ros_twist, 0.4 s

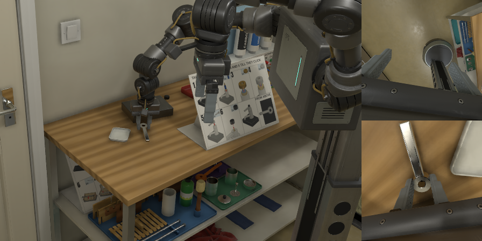R 549 -382 842, 2 -15 -99, 99 12 0, 31. L 481 411 1371, 0 0 -100, 0 -100 0, 110. Base. Camera 693 1381 1890, -14 -86 -50, -99 12 8

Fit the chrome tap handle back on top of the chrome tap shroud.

right_twist: {linear: {x: 0.001, y: -0.008, z: 0.182}, angular: {x: 0.07, y: 0.02, z: 0.11}}
right_gripper: {position: 0.000}
left_twist: {linear: {x: 0.000, y: 0.000, z: 0.000}, angular: {x: 0.00, y: 0.00, z: 0.00}}
left_gripper: {position: 0.110}
cmd_vel: {linear: {x: 0.000, y: 0.000}, angular: {z: 0.000}}
